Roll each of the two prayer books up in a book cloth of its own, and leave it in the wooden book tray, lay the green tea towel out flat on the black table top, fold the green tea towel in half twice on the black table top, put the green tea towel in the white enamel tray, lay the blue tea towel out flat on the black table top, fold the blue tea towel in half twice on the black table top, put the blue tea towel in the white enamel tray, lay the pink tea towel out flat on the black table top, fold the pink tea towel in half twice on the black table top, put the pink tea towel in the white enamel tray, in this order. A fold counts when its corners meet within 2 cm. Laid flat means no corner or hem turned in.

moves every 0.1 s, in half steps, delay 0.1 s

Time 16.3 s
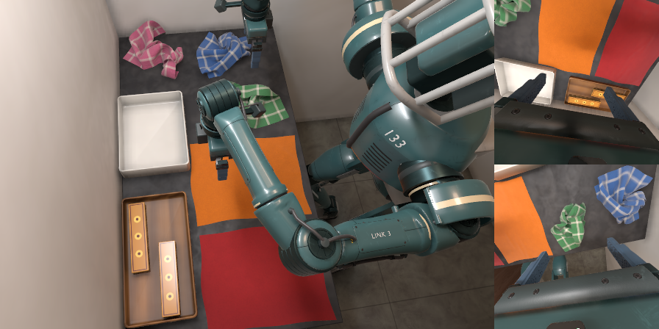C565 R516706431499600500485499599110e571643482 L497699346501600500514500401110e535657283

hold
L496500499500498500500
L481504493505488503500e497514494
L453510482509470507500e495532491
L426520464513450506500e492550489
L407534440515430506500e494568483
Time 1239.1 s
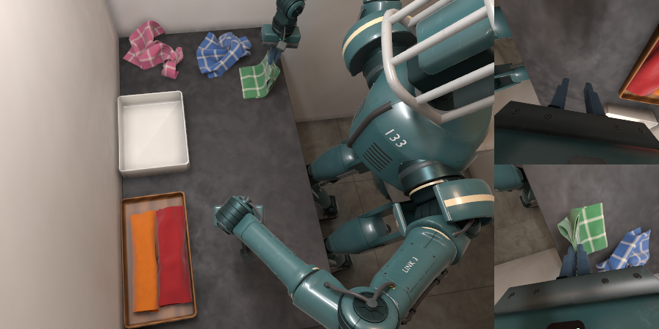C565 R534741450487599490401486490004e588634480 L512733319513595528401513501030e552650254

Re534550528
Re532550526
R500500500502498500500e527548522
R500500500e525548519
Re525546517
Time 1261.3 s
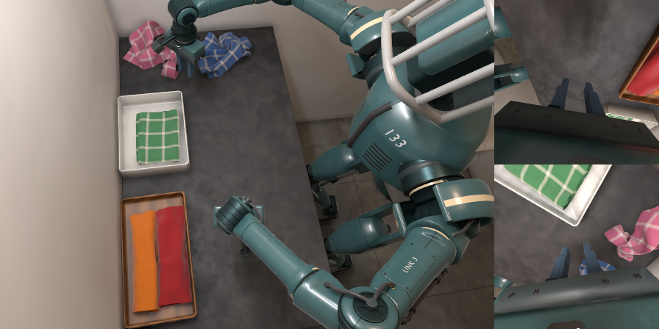C565 R471736435497600491417502556029e540685472 L512733319513595528401514501030e552650254

R528520526504464499500
R528522526504464501500
R528526524504462501500
R528528524506462501503
R528528526506464501500
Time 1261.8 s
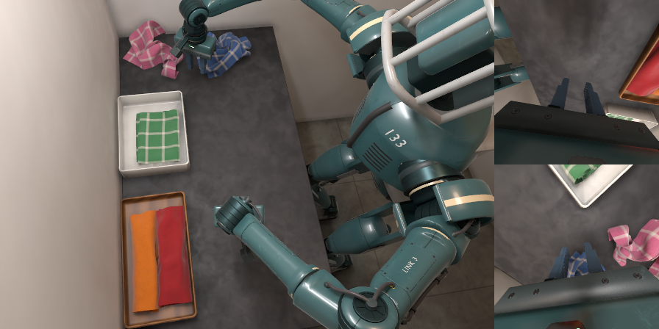C565 R478741441498600494404500528029e547686477 L512733319513595528401514501030e552650254

R528528524504464499500
R527528523502464500500
R525530523502466500500
R523528519504468499500
R521526517504470499500
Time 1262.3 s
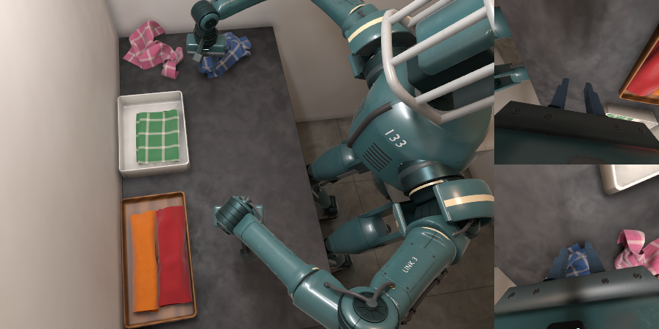C565 R485749448499600497400499494032e553686481 L512733319513595528401513501030e552650254

R520522515502474500500
R518518516502478500500
R514514512502482500500
R509512509502488500500
R505506505502494500500
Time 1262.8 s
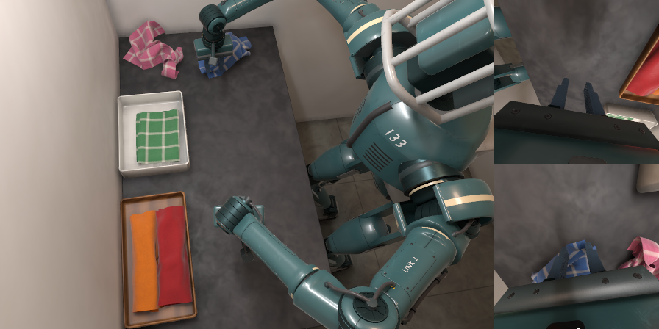C565 R489754452500600500404500473032e556686483 L512733319513595528401513501030e552650254

hold
hold
hold
R500504500498498500503
R500508500
R500514502500496498500
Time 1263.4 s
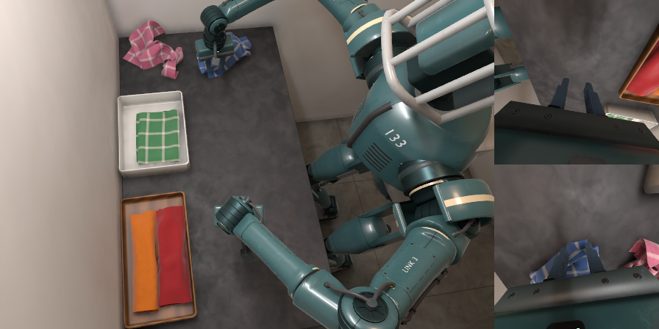C565 R490755452500600500404499471035e556686483 L512733319513595528401513501030e552650254

R500516502500494498500
R502516502500494500500
R502516502500494500500
R500516502
R500514502500496500500
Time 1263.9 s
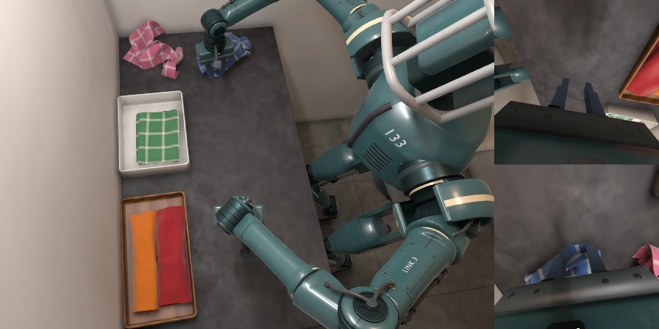C565 R490760452500600500406500466035e556688482 L512733319513595528401513501030e552650254

R500510502
R500508502500498500500
R500510502
R500510502500498500500
R500506502
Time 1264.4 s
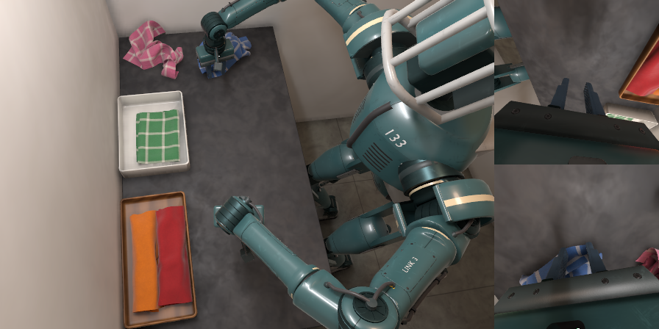C565 R490763453500600500407500464035e556688482 L512733319513595528401513501030e552650254

R500504502
hold
hold
hold
R500502500
R500504500
